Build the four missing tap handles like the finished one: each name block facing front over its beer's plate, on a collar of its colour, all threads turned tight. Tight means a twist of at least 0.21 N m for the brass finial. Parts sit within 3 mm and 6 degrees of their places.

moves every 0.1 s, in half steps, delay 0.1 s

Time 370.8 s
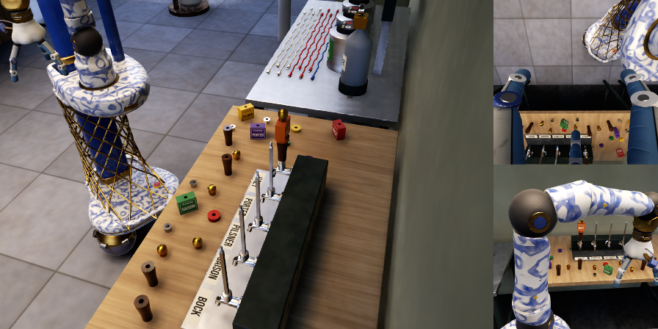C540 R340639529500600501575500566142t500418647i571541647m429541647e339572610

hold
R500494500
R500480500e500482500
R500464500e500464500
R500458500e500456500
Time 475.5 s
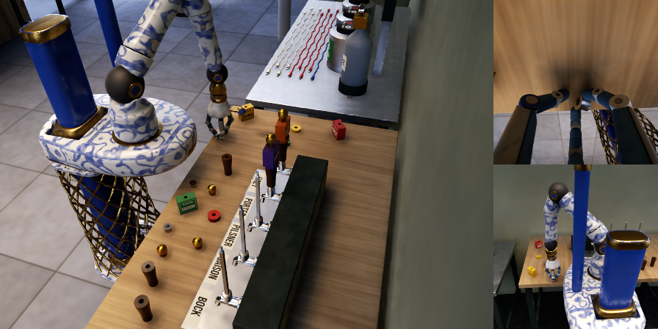C540 R466730562496600497424495435025t500481647i518510647m481511646e448588558

Rt500505500i500501500m499501500
Rt500505500
Rt500505500
Rt500505500
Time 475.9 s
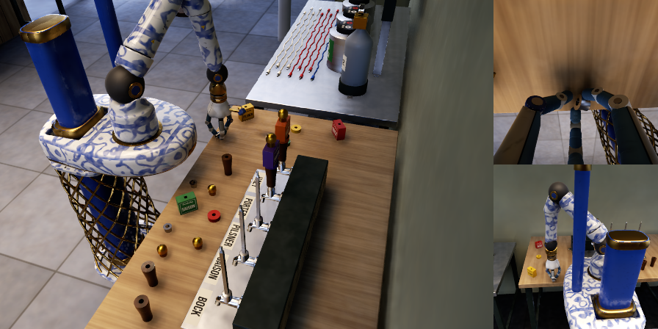C540 R466730562496600497424495435022t500487647i518510647m480511647e448588558

Rt500505500
Rt500505500
Rt500505500
Rt500502498i496497498m504498498
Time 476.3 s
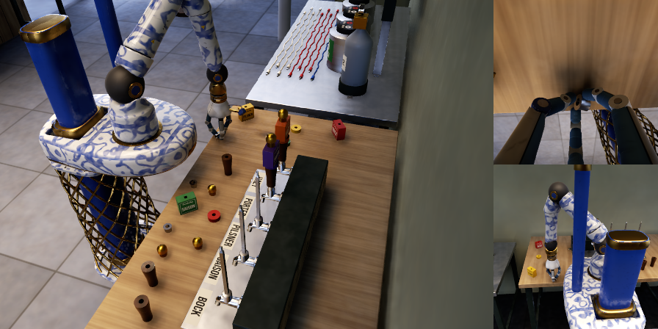C540 R466730562496600497424495435018t500493647i518510647m480511647e448588558

Rt500503497i492495496m508495497
Rt500505496i488493494m511493495
hold
Rm510497496
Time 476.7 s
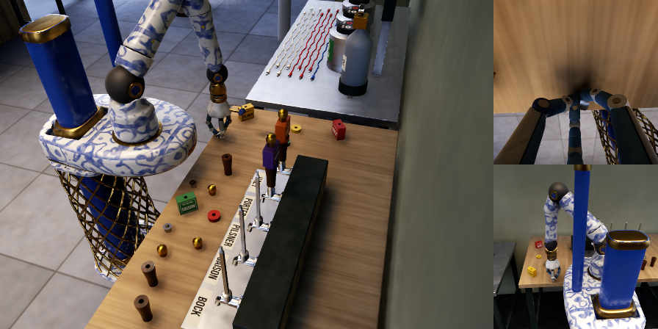C540 R466730562496600497424495435011t500497644i516507646m482508645e448588558

hold
hold
R500478500501500498500
R500456500501498498500m510499496
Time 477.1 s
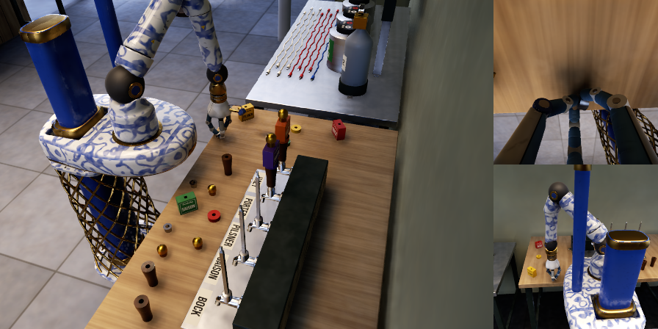C540 R466729562496600497424495435010t500497644i516507646m482507645e448588558

R501454498501486503500
R504462495499474506500i489496495
R506474492498468510500
R505484494496466514500
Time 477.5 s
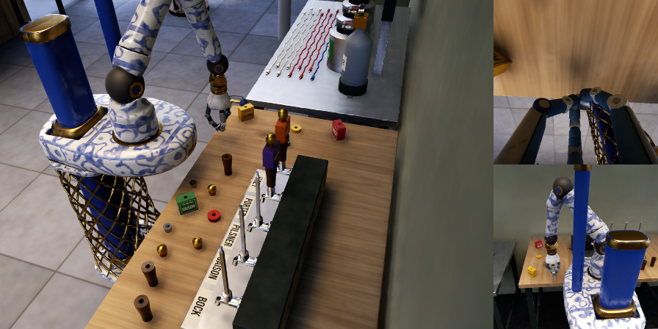C540 R466720562494600497434494426010t500497644i516507646m483508645e442582554

R507488494496466514500
R507492494498468514500
R505494494499468515500
R506494496499468515500
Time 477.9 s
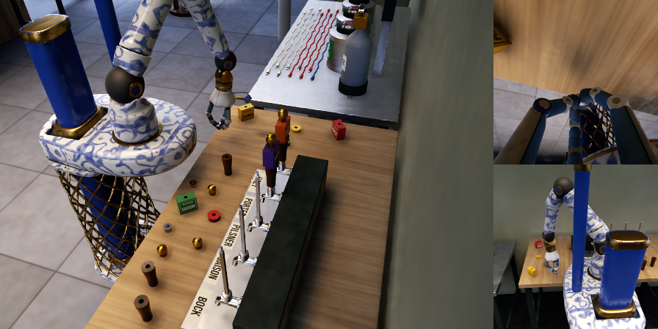C540 R468718560485599492456486411010t500497644i516507646m483508645e444582553

R506494496499468515500t500502499i488497495
R504496495501468516500
R505498494501468516500
R505498494501468516500m510499496
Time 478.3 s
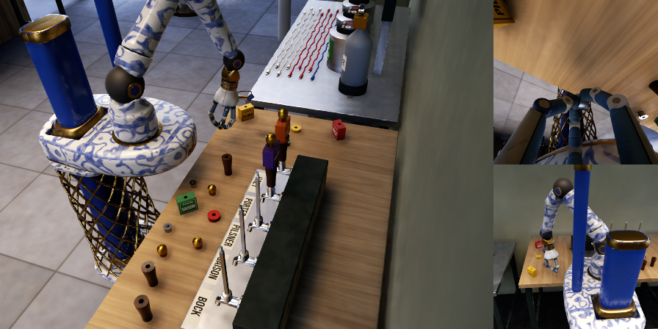C540 R468717559475596488481483403010t500497644i516507646m483508645e448584552

R506496496503468517500
R506498496505468518500
R505498494505470518500
R505498494505470518500
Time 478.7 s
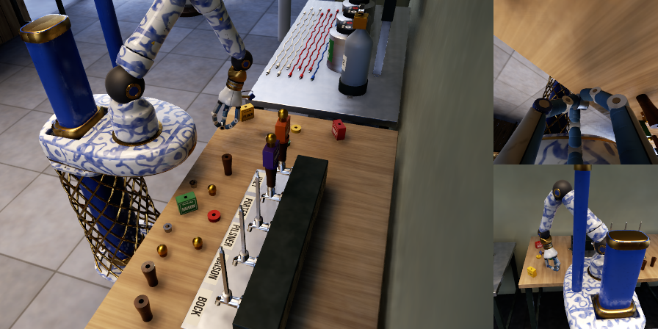C540 R469716558466593483508485401010t500497644i516507646m483508645e453587551

R505498494507470519500
R506498496507470519500
R507500494507472519500
R504500495509472519500
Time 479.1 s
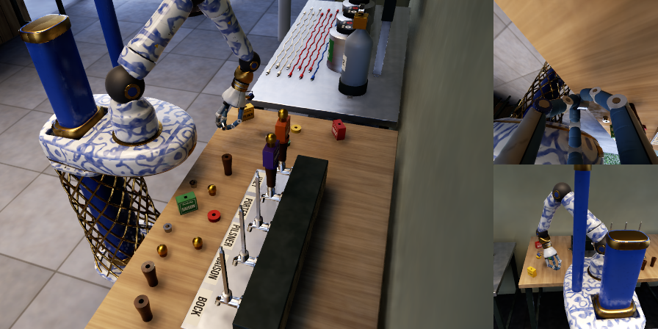C540 R471716557458588478532492406010t500497644i516507646m483508645e458591550

R505500494509472519500
R505500494509472519500
R504500495510472520500
R506500496510474520500
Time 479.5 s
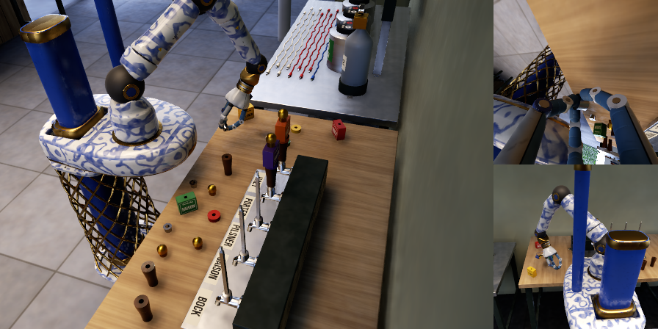C540 R472716555449582474554507416010t500497644i516507646m483508645e465597549

R505500494512474521500
R505500494511474523500i487497495
R504498495511476523500
R504500495514476522500e525526485
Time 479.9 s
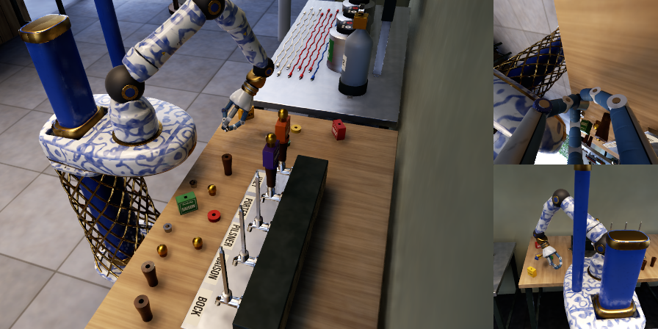C540 R472715554441575470566523428010t500497644i516507646m483508645e469601547

R505500494514476522500
R505500494514476522500
R504502495516476523500
R505502494516478523500
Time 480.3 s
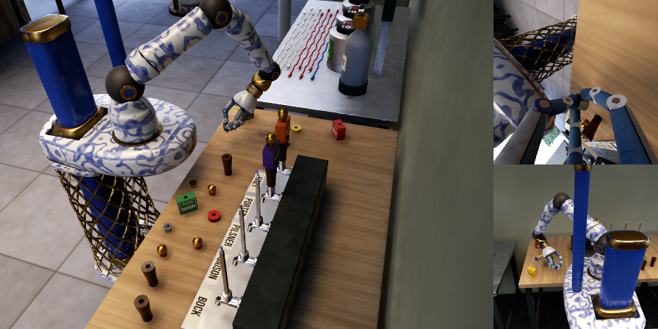C540 R473715553435568467572542445010t500497644i516507646m483508645e474607545

R505502494515480525500
R504502495515480525500t501501499i487498494
R504502495518480524500
R505502494518480524500
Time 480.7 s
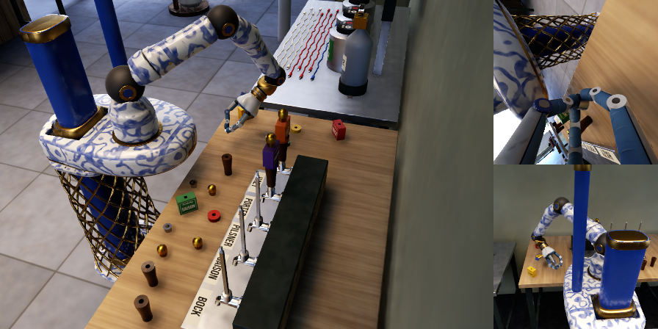C540 R474715552428560464570561463010t500497644i516507646m483508645e478614543

R505502494518482524500
R503504495518482524500
R503504493519482526500
R505504494519484526500
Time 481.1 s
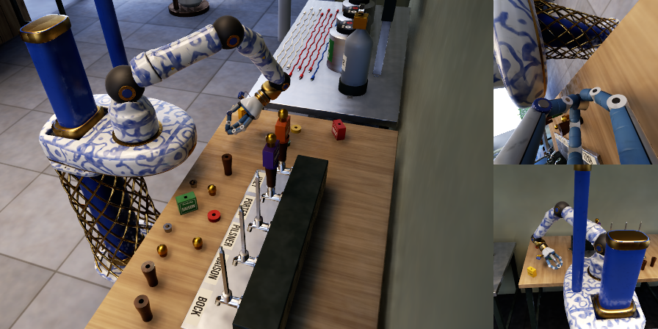C540 R475716550423551461561577482010t500497644i516507646m483508645e482621541

R504506495519484525500
R504508495519484525500
R505512494520486527500
R505516494521488525500t501501500
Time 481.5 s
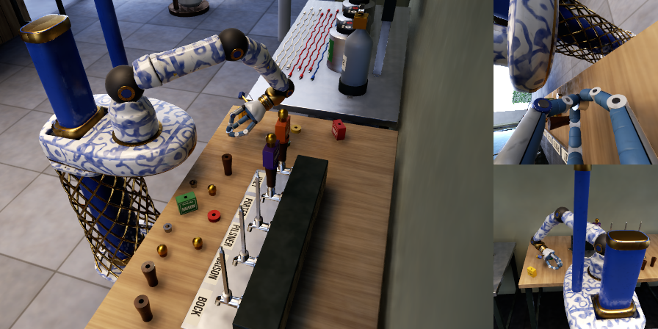C540 R476717549419541458545590501010t500497644i516507646m483508645e484630540

R503524495517490521500t501501500
R502532496512492517500t501501500
R501536498506496510500t501501499
R498536499t501501499
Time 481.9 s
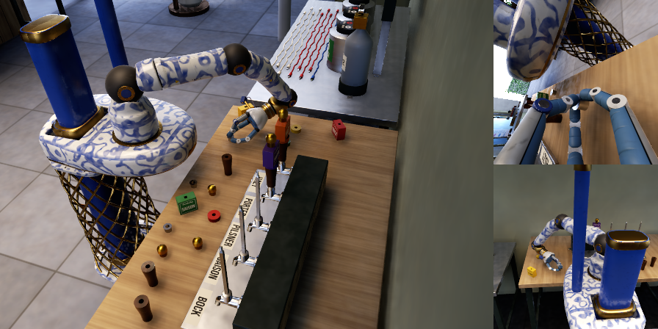C540 R477723548416533457530594515010t500497644i516507646m483508645e486642539

R498522499t501501499
R500508500t501501500
Rt501501500
Rt501501500
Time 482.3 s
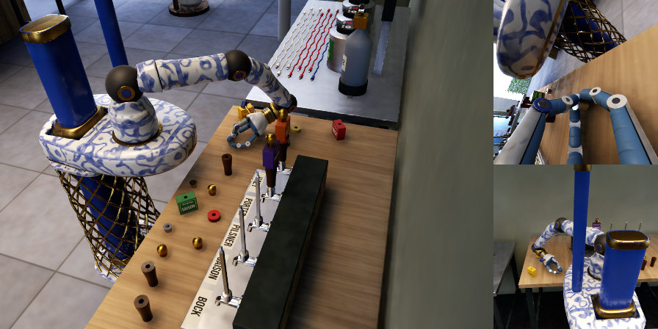C540 R477727548416533457529594515011t500497644i516507646m483508645e486647540

Rt501501499
R500502500t501501499
R500506500t501501499
R500508500t501501500
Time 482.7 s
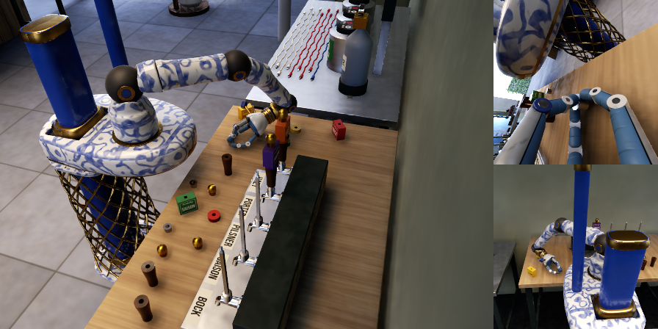C540 R477727548416533457529594515010t500497644i516507646m483508645e486647540

R500510500t501501500
R500508500t501501500
R500508500
R500498500t501501499i487497494m511501496
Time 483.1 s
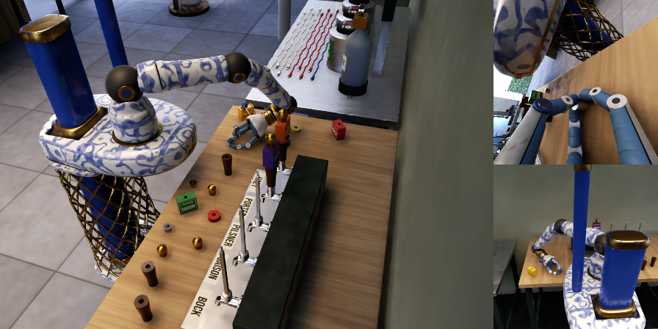C540 R477729548416533457529594515010t500496644i515506645m482506645e486650540

Rt501501499
Rt501501499
hold
Rt501501500m510500497
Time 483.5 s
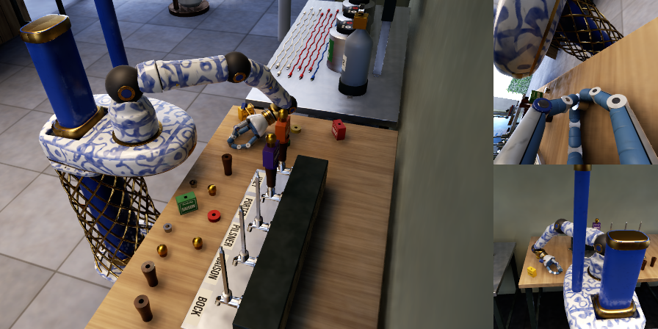C540 R477729548416533457530594515010t500496644i516507645m483508645e486649540

Rt501501500
R498500499i493499497m506500498
Rt500500499i499500500m501500500
Rt500499500i501500500m499500500
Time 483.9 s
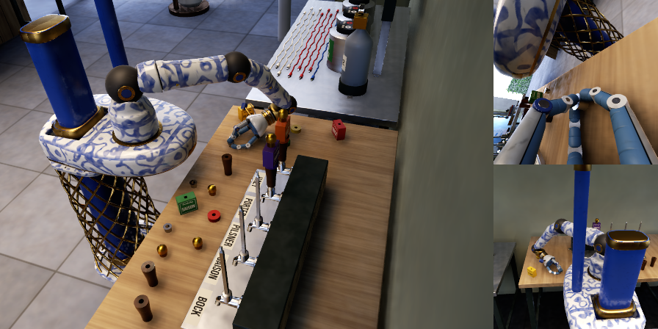C540 R477729548416533457530594515011t500497644i516507646m482508645e486649540

Rt500498500i501501500m499501500
Rt500497500i501501499m498502499
Rt500496500i502501500m498502500
Rt500486501i507505500m492507500
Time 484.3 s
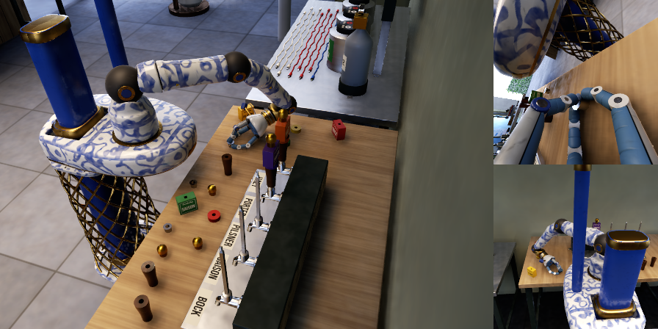C540 R477729548416533457530594515015t500494644i518508646m481508645e486649540

Rt500480502i512509500m486511501
Rt500482502i513511500m484513501
Ri512511501m485514502
Rt500495500i510511501m487514501
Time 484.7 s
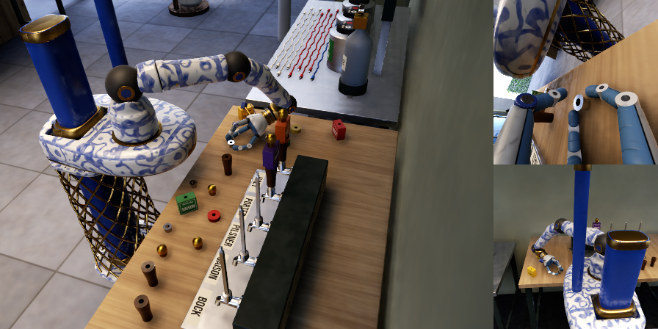C540 R477728548416533457530594515040t500475646i526512645m472512645e486648540

Rt500498500i509511501m489514501
Ri508511501m490514501
Ri506512502
Rm492514502
Ri505512502m492514502
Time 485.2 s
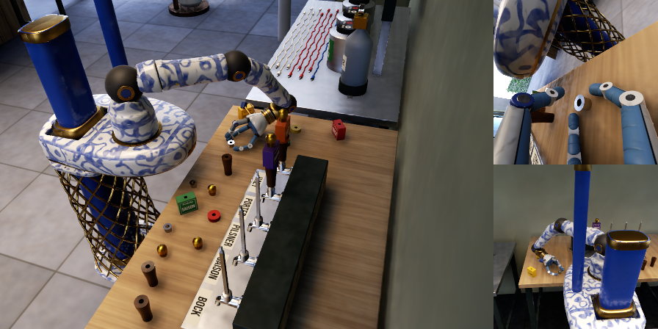C540 R477728548416534457530594515050t500472646i531514646m467515646e486648540

Ri504512502m493515502
Rm494515501
Ri503513501m495515501
Ri502513501m496515501
Rm497516501
Ri501513501m498516501
Rm499516500
Ri500513501m500517500
Ri499513500
Rm501517499
Ri498513499m502517499
Ri497513500
Rm503517499
Ri496513500
Rm503518499
Ri495513499m504518499
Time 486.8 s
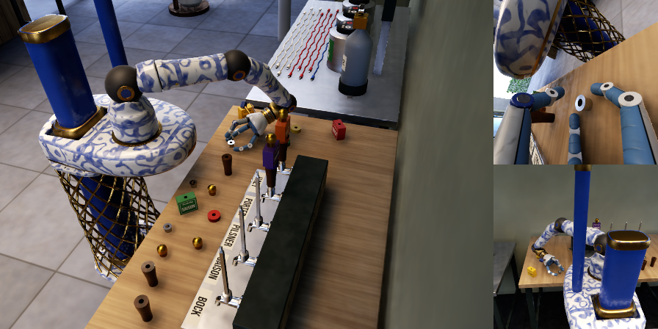C540 R477727548416534457530594515051t500472646i531516647m466517647e486647540

Ri494513499
Rm505518499
Ri494513499
Ri493513499m506518499
hold
Rm507518499
Ri493513499
Rm507519499
Rm508519499
Rm508519498
Ri494512499
hold
Ri494512499m508518498
hold
hold
Rm507519499
Ri495512500
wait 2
R500512500
hold
R500510500i495512500
hold
Ri496511500
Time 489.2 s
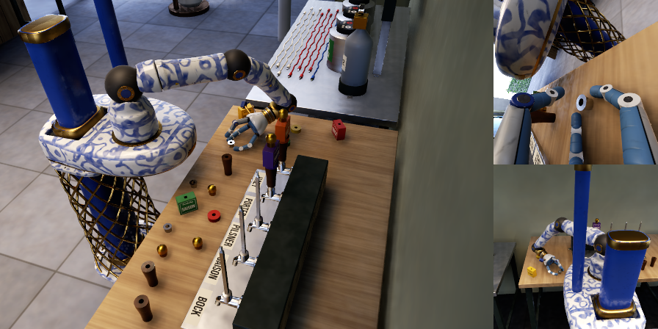C540 R477727548416534457531594514049t500472646i528518647m470519647e486647540

R499510502502498501500m506517498
hold
R502510501i497509499
R502508501m505515499
R502508501503498504500m504515499
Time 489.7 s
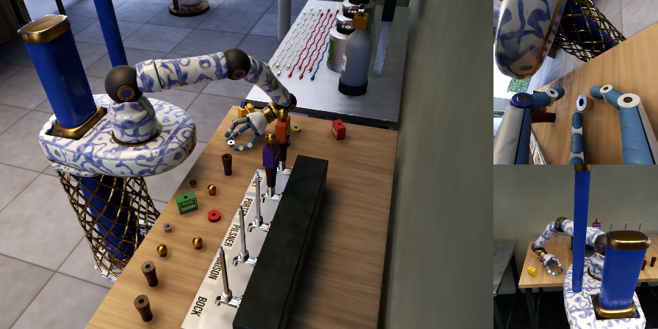C540 R477727548416534457531594515048t500472646i527518647m471520646e486646540

hold
R503506504i499507500m503514499
R506504505i499506500m502514499
R514500509
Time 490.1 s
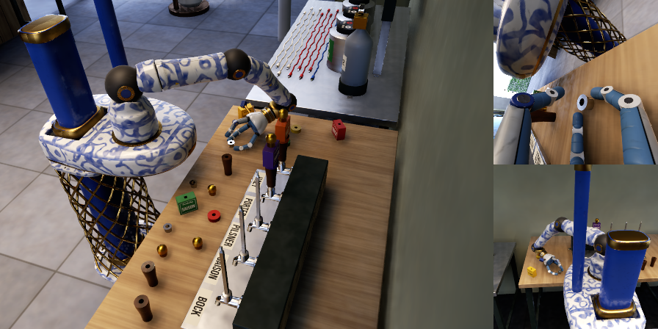C540 R477727548416534457530594515048t500472646i526520646m472521646e486646540

R526494515i500505500
R532484517503500499500i500504500m499510500
R532470517506500492500i502495500m497506500
R524460511509500485500i501491500m496498501
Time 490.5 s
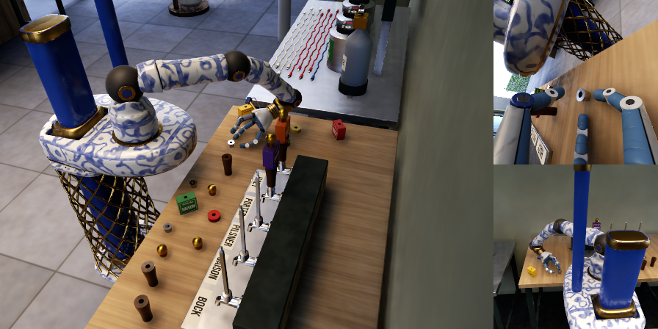C540 R483724551417536457532593516054t500472646i525525646m474531646e485649542

R509456504512500475500i500490500m498488501
R498460499514500469500m500486501
R493472497515502467500i498497500m502488500
R492480494514504467500t500499500i499499500m501494499
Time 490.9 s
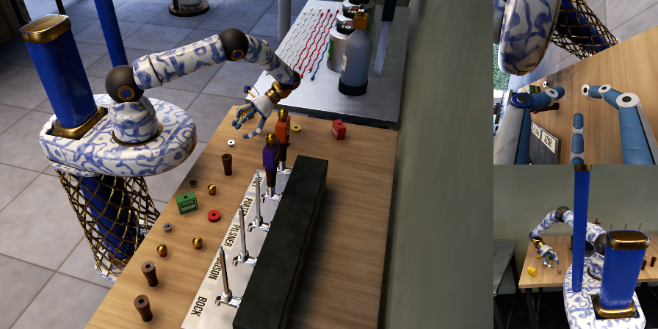C540 R485716552426556462550583525047t500472646i526515646m471520647e485629538

R490486493514504467500
R487490494514504467500t500503499i495497498m505497498
R489492495514504467500t500500501i500499500m501500500
R489492495515504467500t500501500i499499500m501500500
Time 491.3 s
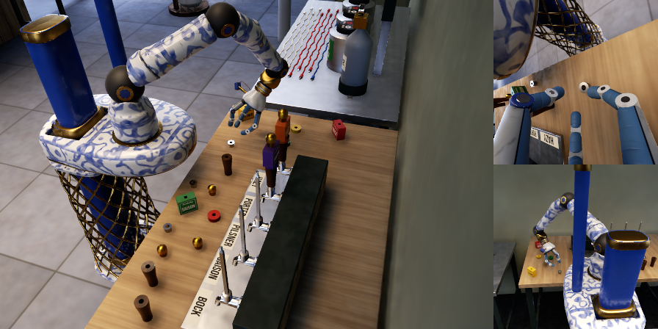C540 R483714551443576470570565531041t500472646i523514646m473516645e479608532

R488494492514504469500t500498501i503501501m500500501
R488498492513504468500t500498500m501499501
R488500492514506467500
R488500492515506467500i501501500m500499500
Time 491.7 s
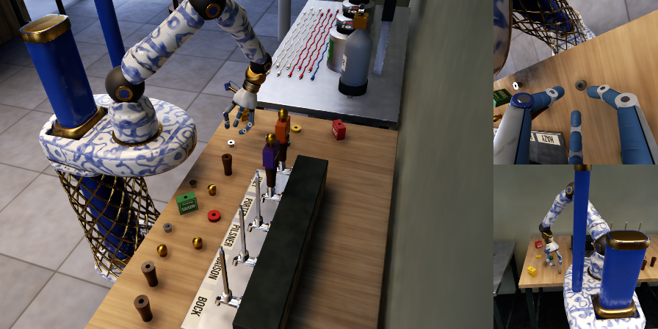C540 R481714550463591481584542534043t500471647i525514646m474515646e470593528

R488500492515506467500
R487500494515506467500
R486502493515504467500
R488502492513504473500
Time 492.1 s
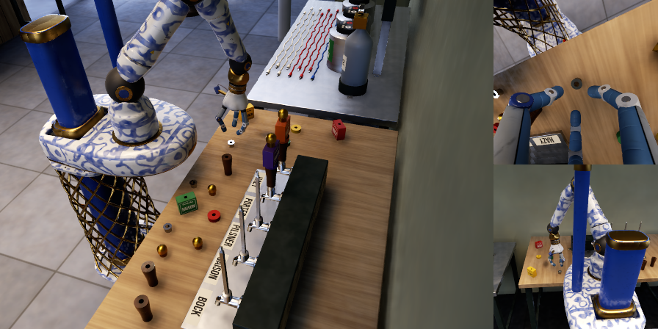C540 R478714548486599493593515534044t500470646i526515646m474515646e460582525

R491500496511504481500
R495500497508502488500
R498500499503500493500
hold
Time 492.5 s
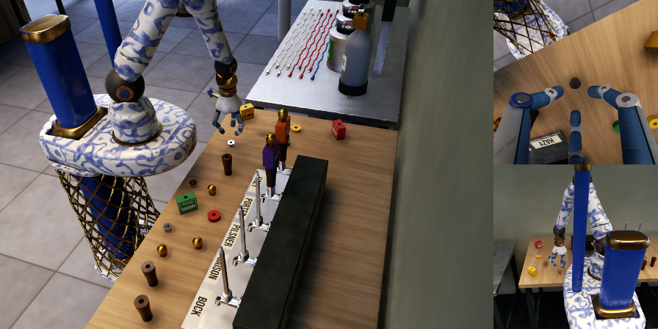C540 R477714548500600501595500532044t500470646i526515646m474515646e453577525

hold
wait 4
R500502500
hold
hold
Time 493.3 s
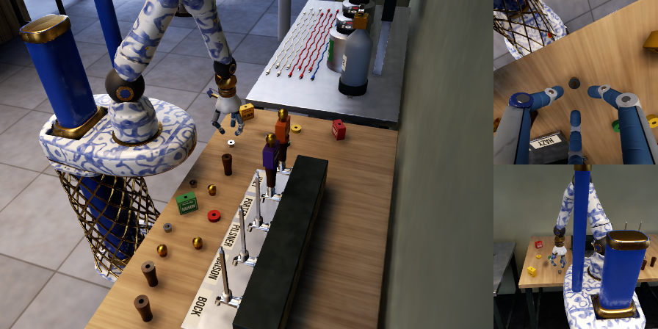C540 R477715548500600501595500532044t500470646i526515646m474515646e453577526

hold
R496522498499500502500m501500500
R494546499t500504499i495497499m505498499
R496558500t500502500i499499500m502500500
R498558499i498499500m502499500
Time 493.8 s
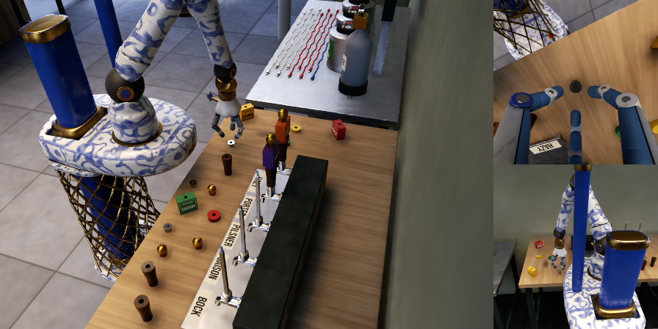C540 R476720548499600500595501532043t500471646i525515646m475514646e457580529

R500546500t500505499i494497498m506497498
R500530500t500501500i499499500m501499500
R500514500t500500501i501501501m499500501
hold
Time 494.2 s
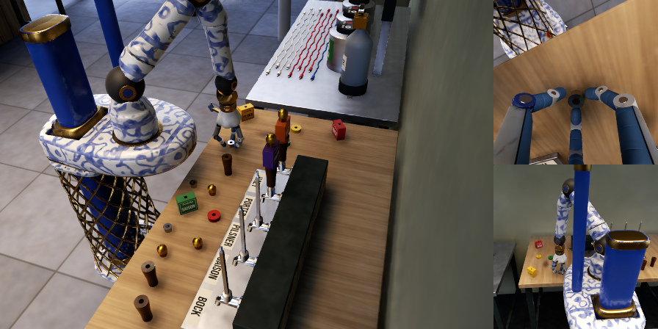C540 R476730548499600500595501532033t500475646i521512645m479512645e463588536

Ri502501501
Rt500499500
R498500499t500504500i497498500m503499500
Rt500506500i495497500m505497500
hold
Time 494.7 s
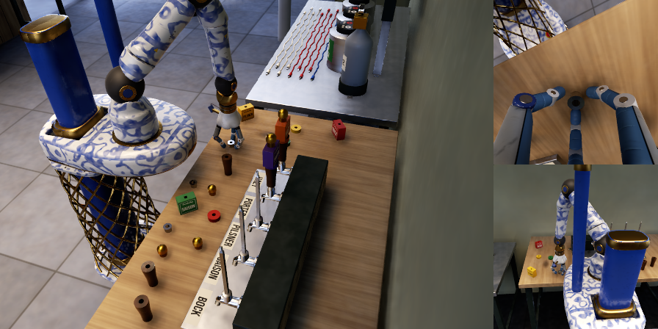C540 R476730548499600500595500532038t500473647i523513647m477513647e463588536

Rt500506500i495497500m505497500
Rt500506500i495497500m505497500
Rt500506500i495497500m505497500
Rt500506500i495497500m505497500
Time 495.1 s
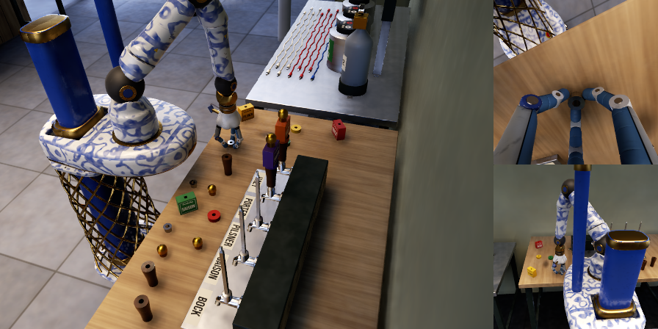C540 R476730548499600500595500532023t500481647i517510647m483510647e463588536

Rt500502499i499499499m501499499
Rt500504497i495497497m505497497
Rt500507496i490494495m510495495
R500496500t500510496i488493494m512493494
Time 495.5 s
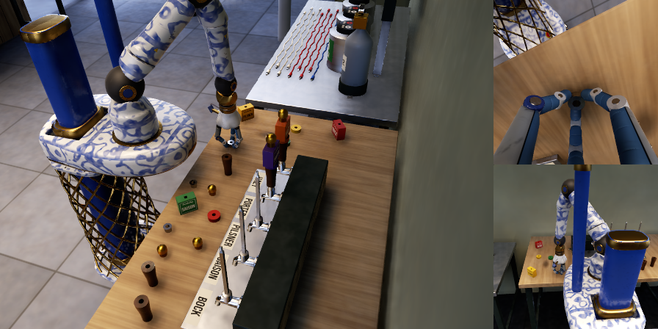C540 R476730548499600500595500532018t500484647i515509647m485509647e463588536

R501478498t500509496
R502458492
R504444469500504500500
R508438442500508500500
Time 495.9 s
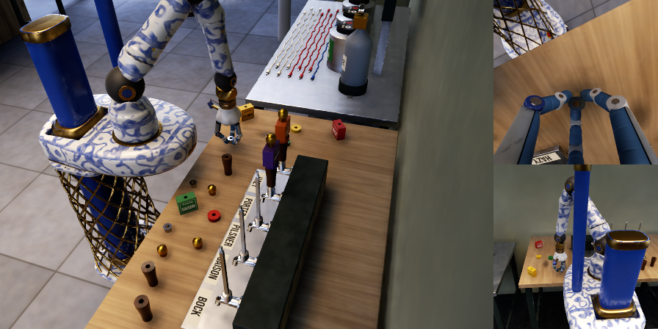C540 R476724546500600500595500532016t500485646i515508647m486508646e460584533

R508440422500512500500
R510446414500512500500
R510448412499512502500
R510448412497512501500
